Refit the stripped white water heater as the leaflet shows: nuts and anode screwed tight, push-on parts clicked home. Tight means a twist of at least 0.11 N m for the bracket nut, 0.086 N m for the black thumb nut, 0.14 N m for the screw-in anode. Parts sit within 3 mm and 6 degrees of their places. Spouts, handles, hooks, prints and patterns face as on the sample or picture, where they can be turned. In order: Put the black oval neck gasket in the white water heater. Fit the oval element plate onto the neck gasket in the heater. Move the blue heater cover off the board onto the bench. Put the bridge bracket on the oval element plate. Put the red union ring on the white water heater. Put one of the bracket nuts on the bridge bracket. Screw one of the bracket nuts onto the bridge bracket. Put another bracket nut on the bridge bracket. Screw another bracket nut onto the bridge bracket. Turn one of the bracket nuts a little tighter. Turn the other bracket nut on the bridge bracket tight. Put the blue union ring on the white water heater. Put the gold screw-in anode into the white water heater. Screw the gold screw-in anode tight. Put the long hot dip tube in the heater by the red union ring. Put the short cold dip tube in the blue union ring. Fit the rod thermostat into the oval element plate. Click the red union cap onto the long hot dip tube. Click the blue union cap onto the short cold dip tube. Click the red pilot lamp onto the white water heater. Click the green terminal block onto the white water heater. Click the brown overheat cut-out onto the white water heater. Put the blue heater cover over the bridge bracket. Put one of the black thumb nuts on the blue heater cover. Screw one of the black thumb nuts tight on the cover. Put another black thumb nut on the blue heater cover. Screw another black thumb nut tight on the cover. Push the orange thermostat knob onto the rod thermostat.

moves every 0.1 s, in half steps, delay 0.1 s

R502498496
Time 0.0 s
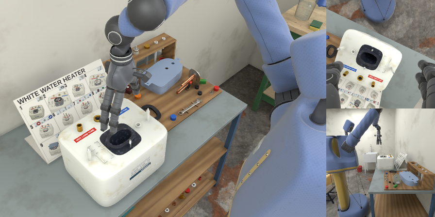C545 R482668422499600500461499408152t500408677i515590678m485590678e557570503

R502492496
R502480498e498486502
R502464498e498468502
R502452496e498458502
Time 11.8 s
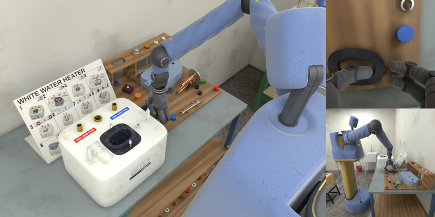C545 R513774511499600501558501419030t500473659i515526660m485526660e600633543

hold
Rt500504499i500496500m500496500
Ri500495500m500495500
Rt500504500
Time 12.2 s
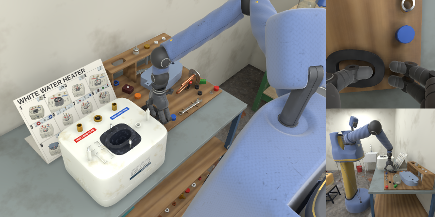C545 R513774511499600501558501419029t500474659i515525660m485525660e600633543

Rt500503500i500495500m500495500
Rt500503500i500495500m500495500
Rt500503500i500495500m500495500
Rt500503500i500495500m500495500
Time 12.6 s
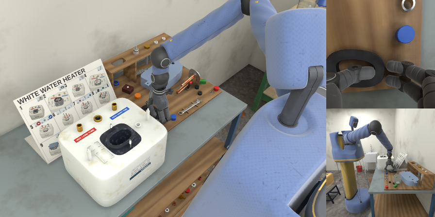C545 R513774511499600501558501419017t500479659i515518660m485518660e600633543

Rt500499500i500495500m500495500
Ri500495500m500495500
Rt500501500i500500499m500500499
Rt500504498i500500499m500500499
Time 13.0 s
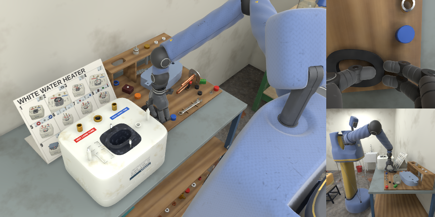C545 R513774511499600501558501419012t500479659i515513660m485513660e600633543

Rt500506498i500499499m500500499
Rt500505497m500498499
Rt500506498i500496499m500496499
Rt500506497
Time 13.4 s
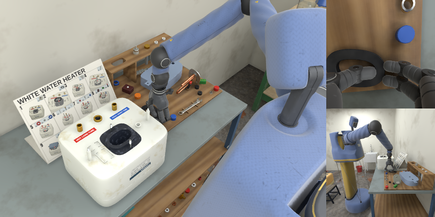C545 R513774511499600501558501419012t500480659i515515660m485515660e600633543

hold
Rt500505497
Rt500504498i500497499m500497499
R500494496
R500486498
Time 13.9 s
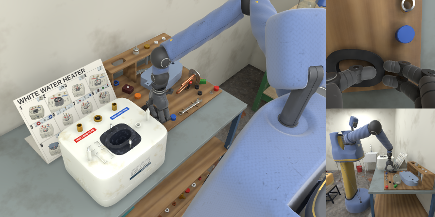C545 R513774511499600501558501419012t500480659i515514660m485514660e600633543

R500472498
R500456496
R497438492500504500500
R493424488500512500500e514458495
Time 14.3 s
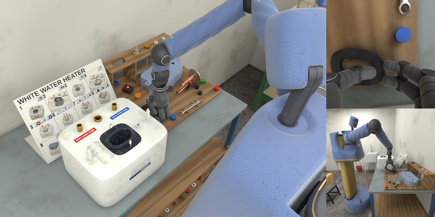C545 R513769511499600501558501419012t500480659i515514660m485514660e602630543

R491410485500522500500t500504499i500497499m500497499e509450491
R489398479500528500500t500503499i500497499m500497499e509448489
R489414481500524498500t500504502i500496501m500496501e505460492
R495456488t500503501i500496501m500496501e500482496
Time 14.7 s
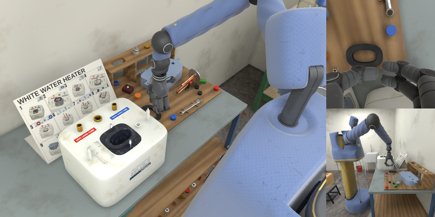C545 R511747508498600501544502410002t500486657i515510659m485510659e604617540

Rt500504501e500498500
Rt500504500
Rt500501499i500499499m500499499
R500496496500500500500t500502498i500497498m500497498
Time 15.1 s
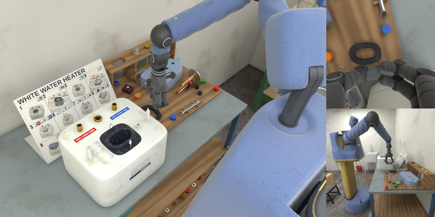C545 R511745507499600501541501409000t500490658i515507660m485507660e604616540

R500500496t500503498i500496498m500496498
R502512500500496500500
R504526504500490500500t500502499i500498499m500498499
R507542508500486500500t500496500i500505500m500505500
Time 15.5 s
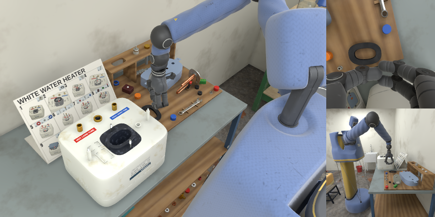C545 R511748508499600500544501410000t500491657i515505659m485505659e604618541

R508552507500482500500t500487501i500515501m500515501
R508556507500480500500t500482503i500519501m500519501e496534506
R506550506500484500500t500486502i500516501m500516501e498528506
R504536502
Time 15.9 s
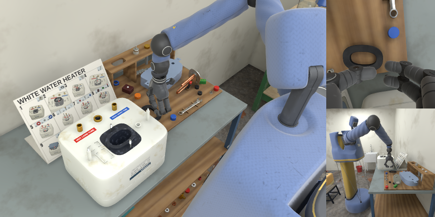C545 R513759510500600500555500416020t500477659i515520660m485520660e603623542

R502524498t500497499
R500510498
hold
hold
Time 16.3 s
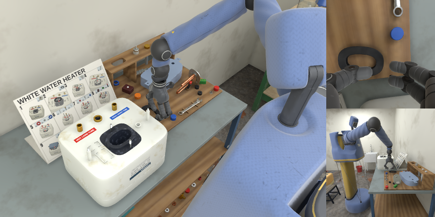C545 R513763510500600500556500417030t500473658i515525660m485526660e602627542

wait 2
R502512498500498500500
R502528498
R502534498
R500530498502500502500
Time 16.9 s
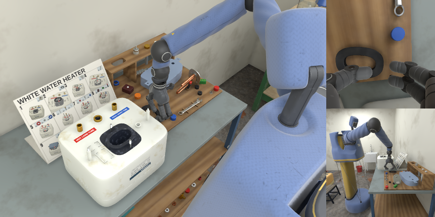C545 R513767510500600500557500418030t500473658i515526660m485526660e602629543

R498526496
R500522496e492514501
R500512498
hold
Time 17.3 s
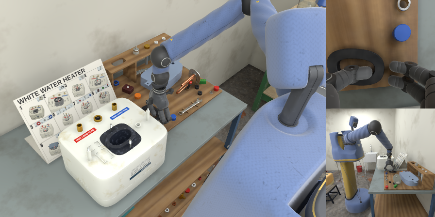C545 R513773510499600500557501418030t500473658i515526660m485526660e601633543

hold
Rt500506500i500496500m500496500
Rt500507500i500495500m500495500
hold
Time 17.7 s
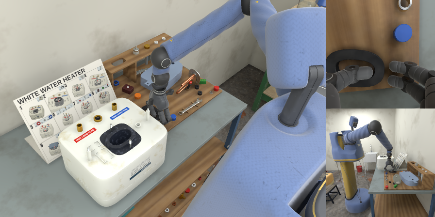C545 R513774510499600501557501418026t500475658i515524660m485524660e601633543

Ri500495500m500495500
Rt500502500i500495500m500495500
Rt500502500i500495500m500495500
Rt500498500i500495500m500495500
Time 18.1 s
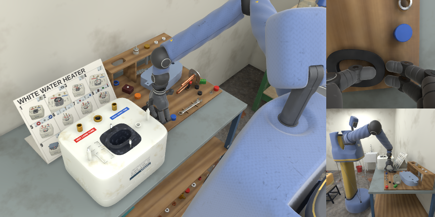C545 R513774511499600501557501418015t500480658i515517660m485517660e601633543

Rt500497500i500495500m500495500
Ri500495500m500495500
Ri500495500m500495500
Ri500495500m500495500
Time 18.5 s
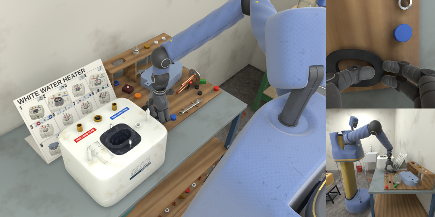C545 R513774510499600501557501418012t500477659i515512660m485512660e601633543

Rt500502500i500500499m500500499
Rt500505499i500500499m500500499
Rt500507497i500498498m500498498
Rt500507497i500496498m500496498
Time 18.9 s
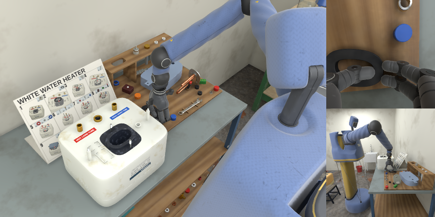C545 R513774510499600501557501418012t500478659i515512660m485512660e601633543

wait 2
R500492498
R500486498
R500472496
R500456496
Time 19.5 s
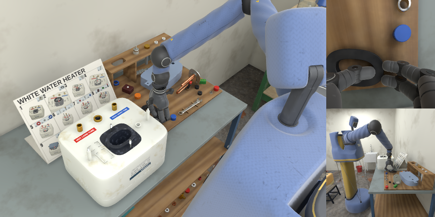C545 R513771510499600501557501418012t500478659i515512660m485512660e601631543

R496438494500506500500
R493426488500512500500
R491410485500520498500e507450492
R489398479500526498500e503442488
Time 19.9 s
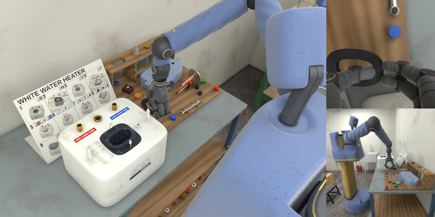C545 R512756509499600500549501413012t500478659i515512660m485512660e604623542

R486392477500530498500e503440486
R486392475500530500500
R486392475500530500500
R484396471500532498500
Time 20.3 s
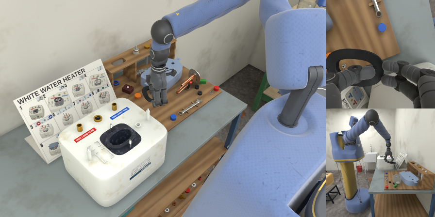C545 R510736505498600501532501405012t500478659i515512660m485512660e605613539

R477402461500534498500e483446481
R471408450500534498500e470436474
R464418436500534498500e458420463
R459432426500536500500e447430461
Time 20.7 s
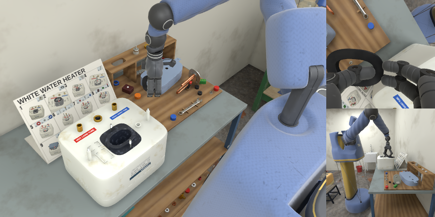C545 R505715496499600501507501400012t500478659i515512660m485512660e602600535

R453448417500536500500e438450466
R450462411500536500500e429444456
R448476409500534500500e423452455
R446486405498532500500e419478463
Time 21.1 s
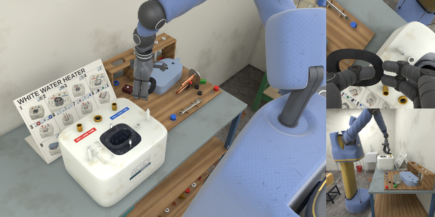C545 R495705478500600502480502402012t500478659i515512660m485512660e587585525

R446494403498532500500e416500471
R446498405500532500500e414506471
R448502407500534502500e416508469
R450504409498536502500e420510469
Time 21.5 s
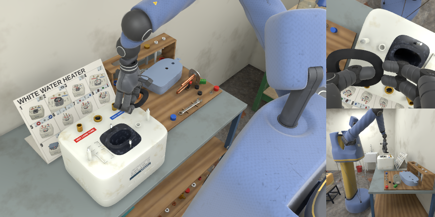C545 R481705456500600502453502411012t500478659i515512660m485512660e563582514

R450506411498530500500e420512465
R450510411500522500500e417516461
R454522415500520500500e419524463
R459528424500520502500e428528469
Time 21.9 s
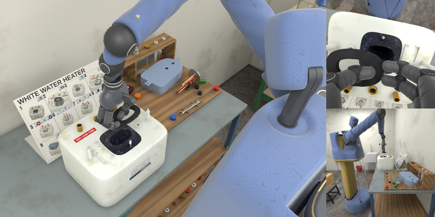C545 R472707439501600501439502421012t500478659i515512660m485512660e549583507

R473532452500514502500e451530483
R488532477e474528498
R497518492e492518507
R500504498e500508506
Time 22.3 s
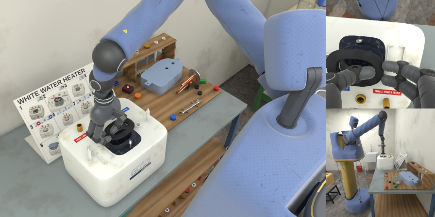C545 R467714430500600501432501426012t500478659i515512660m485512660e537588502

Re502504504
R500498496500500500500
R500498496
hold
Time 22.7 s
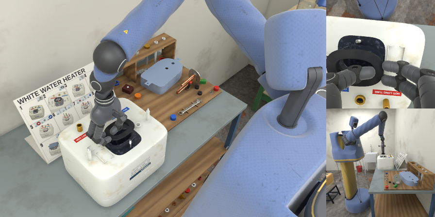C545 R467714430500600501432501426012t500478659i515512660m485512660e537589502

R500502498498500502500
R502508498494500504500
R504516500491500509500
R502520500487500511500
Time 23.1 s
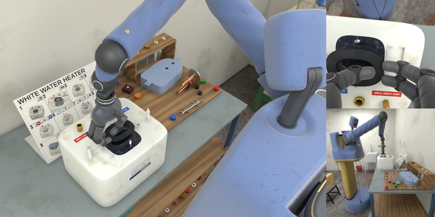C545 R467716430498600498432497427012t500478659i515512660m485512660e538591504

R502520498489500511500
R500518496
R500514496498500502500
R502512496
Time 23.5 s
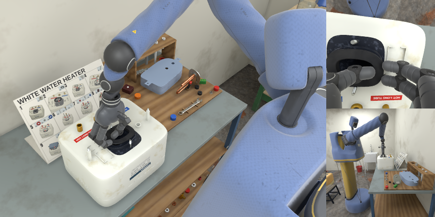C545 R467720431492599492433488427012t500478659i515512660m485512660e543598512

R504510500502500498500e500502504
R504506502
R502504500506500496500
R502506498509500491500
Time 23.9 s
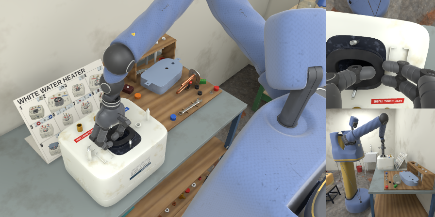C545 R468722431493599492433490427012t500479659i515513661m485513661e542598512

R500506498511500491500
R500506498509500491500
R502502498508500493500
R502500498
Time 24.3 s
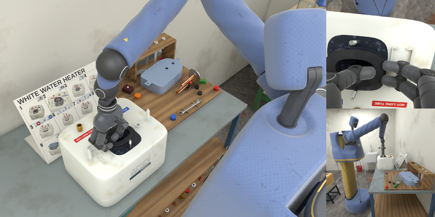C545 R468724431499600499432499426012t500479659i515513661m485513661e536597506

hold
hold
Rt500504497i500497498m500497498
Rt500501499i500499499m500499499
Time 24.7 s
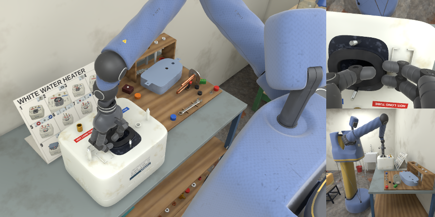C545 R468724431500600500432500426011t500479659i515513660m485513660e535596505

R500498496t500499500i500501500m500501500
Rt500497500i500503500m500502500
Rt500496500i500504500m500504500
Rt500492500i500511500m500511500
Rt500496500i500510500
Rt500499500
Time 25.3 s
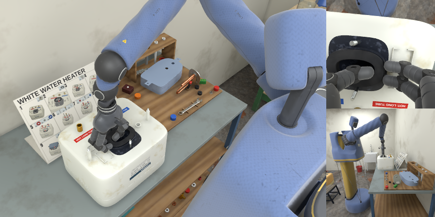C545 R468724431500600500432500426020t500474659i515517660m485517660e535596505

hold
hold
R500494496t500499500i500503500m500503500
R500480498t500490500i500511501m500511501
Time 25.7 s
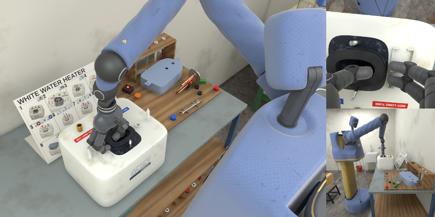C545 R468724431500600500432500426029t500473659i515525660m485525660e535596505

R504464502500502500500t500487507i500519513m500519513
R519460519500504500500t500481517i500516515m500516515e537476516
R536466534500504500500e554478527
R538480538i500507506m500507506e554490533
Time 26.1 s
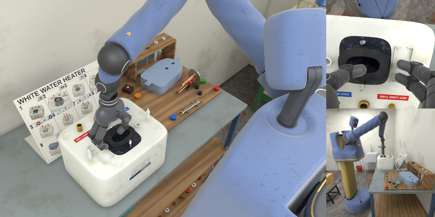C545 R472717435499600500431500428068t500454674i515544675m485544675e542591507

R532492534500502500500e544500529
R517506519i500503502
R504516504t500498500m500501501
R500518496
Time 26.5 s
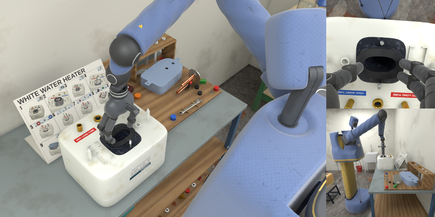C545 R477717441499600500430499428075t500452676i515549678m485548677e548591511

R500514496
hold
R502504498
hold
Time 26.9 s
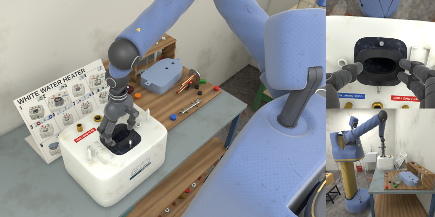C545 R476719440499600500430500428076t500451677i515549678m485549678e547593512

hold
Ri500499501
Rm500499500
R502500498t500498500
R502490498
R500478498
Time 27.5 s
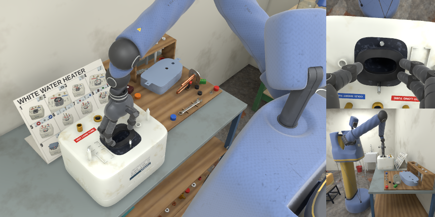C545 R477719441499600500430499428077t500450677i515549678m485549678e547593512

R500470496t500501500
R500472496t500501500i500500499
R500482496
hold
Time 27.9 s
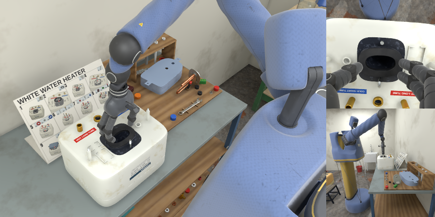C545 R477714440499600500430499428076t500450677i515548678m485549678e549590511

hold
hold
hold
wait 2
R500498496
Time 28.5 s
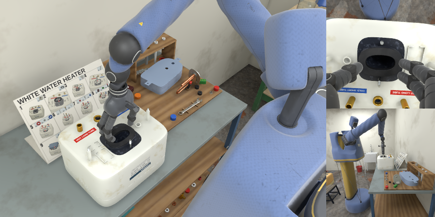C545 R477714440499600500430500428076t500450677i515548678m485549678e549590511

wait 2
R498498498
R496498500 B498500500
R492498505 B495500500
R491498509e502500502 B492500500
R489498511e502500502 B489500500
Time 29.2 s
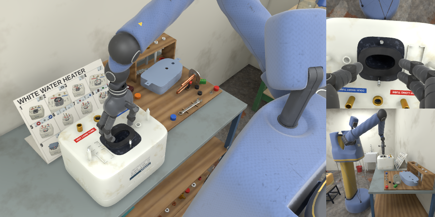C545 R476714441499600500430500428076t500450677i515548678m485549678e549590510

R485498513e502504504 B488500500
R483498517e502506504 B487500500
R479498519 B485500500
R479498519 B485500500
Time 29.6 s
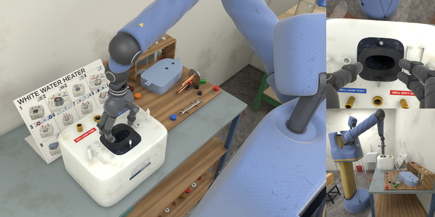C545 R476714440499600500430500428076t500450677i515548678m485549678e553589507

R481498517 B485500500
R479498519 B485500500
R481498517 B486500500
R485498515 B488500500
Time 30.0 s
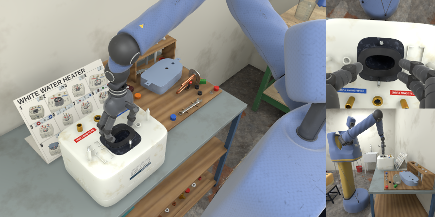C545 R476714440500600500430500428076t500450677i515548678m485549678e558591501

R487500511 B490500500
R491500509 B493500500
R492498505 B495500500
hold
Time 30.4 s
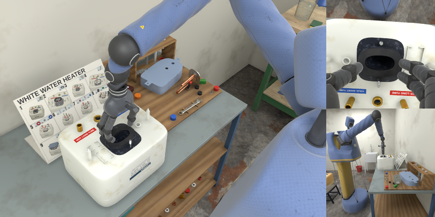C545 R477714440499600500430500428076t500450677i515548678m485549678e560591499

hold
hold
R512488501502500502500
R527474508504500504500t500504497i500496497m500496497
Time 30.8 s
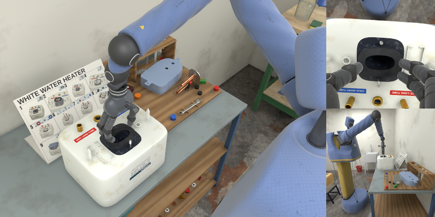C545 R477714440499600500430500428076t500450677i515548678m485549678e561590499

R549464517508498505500t500509490i500488485m500488485
R570460526512498507500t500512485i500487483m500487483
R580458535515500509500t500512486i500489487m500489487e583460517
R583460545515500509500t500509491i500490495m500490495e591462518
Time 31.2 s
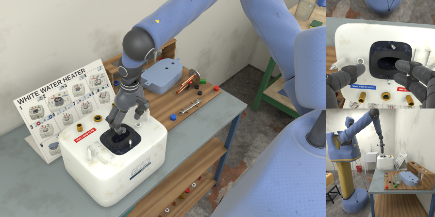C545 R486708445495600506431501428055t500459668i515536665m485537666e571586502

R580468555517498509500i500490499m500490498e594472522
R576478563517498509500t500503498i500488499m500488499e595478520
R573488569517498509500t500504500i500495500m500494500e596460502
R569492576517498509500t500505501i500495500m500495500e598466502
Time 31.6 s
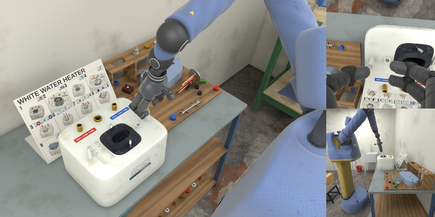C545 R503701457487598517431503427034t500469658i515524660m485525660e592578506

R565498578517498509500t500507501e595496518
R561508580514500507500t500505500e594524532
R559516582514500507500t500504500e592536534
R557522582514498507500t500500499m500499500e592544534
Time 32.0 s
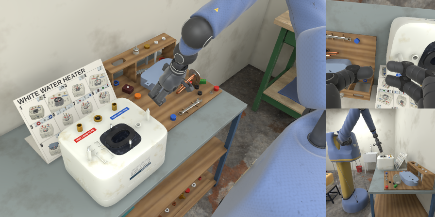C545 R518701475480594528432507427022t500475659i515520660m485520660e613576509

R555528579517498509500t500501499i500498499m500497499e591558536
R553532579519498511500i500499500m500499500e593578540
R551536579521498513500t500503499i500498499m500498499e597584538
R551538579519500513500t500502500i500501500m500501500e600582530
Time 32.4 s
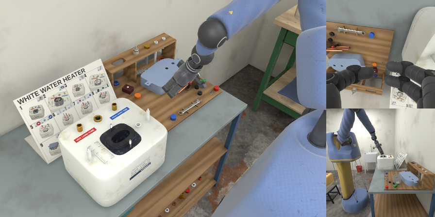C545 R530708493473589537433510427019t500477658i515519660m485518660e633587517

R549540579519500511500t500502501e606586523
R549544579519498511500e613592515
R547544577519498511500
R547544577517498511500
